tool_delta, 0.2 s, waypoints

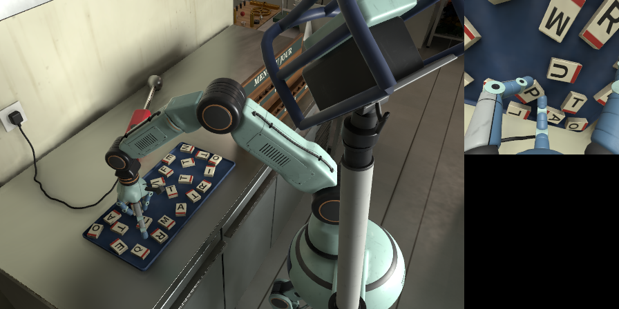R -311 950 801, 0 100 1, -62 1 -79, 92, tips 0 -24 145, 98 57 127, -22 14 147. Base. Camera 971, -1 66 75, 100 1 0

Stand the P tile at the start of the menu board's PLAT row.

R500500500500500500486t500505498i500500499m507490496 B500500500
